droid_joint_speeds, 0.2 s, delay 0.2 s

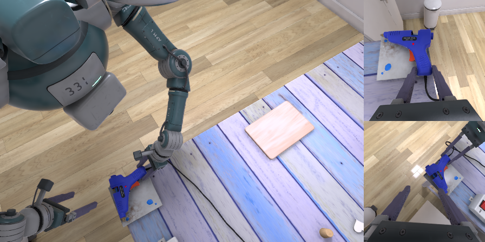R joints 26 82 -66 120 -91 49 -83, 190 -219 133, -6 44 -90, 94 33 9, 76. L joints 44 16 -89 67 -92 51 -72, 238 -28 31, -26 -49 -83, -92 38 6, 40. Torso joints 643. Camera 503 -77 865, -31 32 -90, 76 65 -3

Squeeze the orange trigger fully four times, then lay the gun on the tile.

[0.00, 0.01, 0.00, 0.00, 0.00, 0.00, 0.00, 0.05, -0.05, -0.06, 0.01, -0.14, 0.03, -0.02, -0.11, 0.62, 0.000]
